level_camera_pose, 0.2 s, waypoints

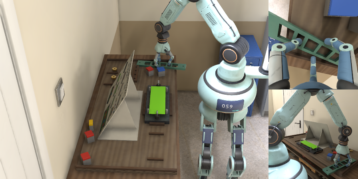R 142 1127 1950, 0 100 0, -98 0 22, 71, tips 0 -44 147, 38 22 147, -38 22 146. Base. Camera 1165, -2 56 83, 100 3 0
R536782738500600500402500522071t500500500i500500500m500500500 B500500500

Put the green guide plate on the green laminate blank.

R536784737500600500402500522063t500505500i496497500m504498500 B501500500
